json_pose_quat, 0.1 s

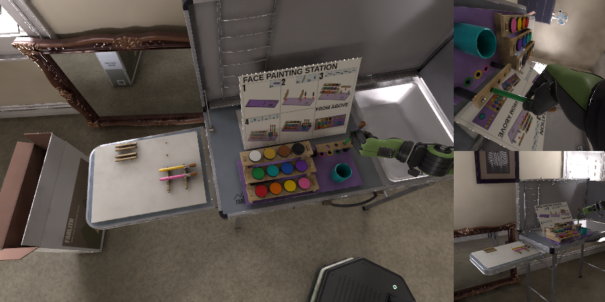R 517 -450 960, 60 -68 -43, 75 66 0, 1, tips 15 35 124, 16 56 125, 6 45 63, -10 43 56. Base. Camera 707 81 1691, 20 -35 -91, -89 -45 -2
{"arm": {"position": [0.517, -0.450, 0.960], "rotation": [0.486, 0.349, 0.770, -0.220], "gripper": 0.001, "thumb": [0.015, 0.035, 0.124], "index": [0.016, 0.056, 0.125], "middle": [0.006, 0.045, 0.063], "ring": [-0.010, 0.043, 0.056]}, "base": [0.000, 0.000, 0.000]}

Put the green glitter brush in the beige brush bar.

{"arm": {"position": [0.519, -0.451, 0.957], "rotation": [0.487, 0.345, 0.773, -0.215], "thumb": [0.017, 0.051, 0.118], "index": [0.019, 0.040, 0.119], "ring": [-0.010, 0.044, 0.056]}}
